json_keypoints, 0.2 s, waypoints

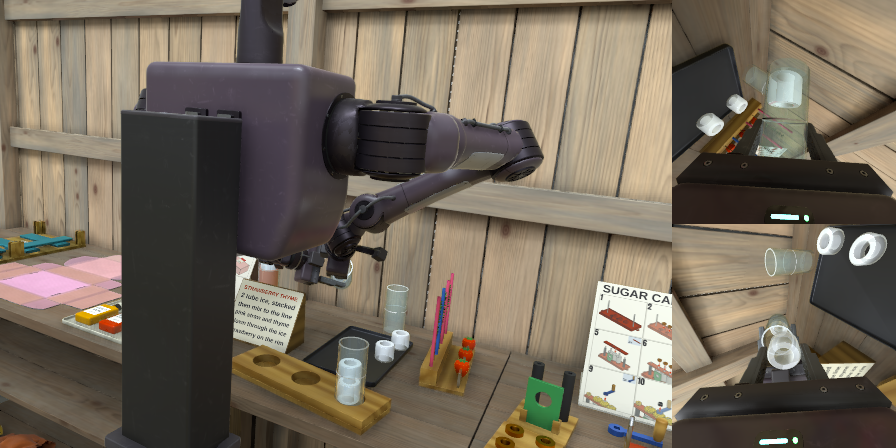R 456 36 236, 76 35 -54, -52 -15 -84, 46. L 544 75 190, 72 -62 -32, 49 13 86, 58. Base. Camera -614 -506 570, 87 46 -19, 48 -88 7
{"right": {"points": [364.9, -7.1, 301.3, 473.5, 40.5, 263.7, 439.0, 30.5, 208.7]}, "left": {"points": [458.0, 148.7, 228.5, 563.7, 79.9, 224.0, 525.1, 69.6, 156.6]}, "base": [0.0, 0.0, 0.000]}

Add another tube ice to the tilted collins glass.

{"right": {"points": [368.6, -2.3, 302.6, 475.4, 45.2, 264.5, 449.1, 37.9, 218.7]}, "left": {"points": [457.9, 149.1, 228.6, 560.9, 79.6, 219.5, 527.9, 70.8, 161.6]}}
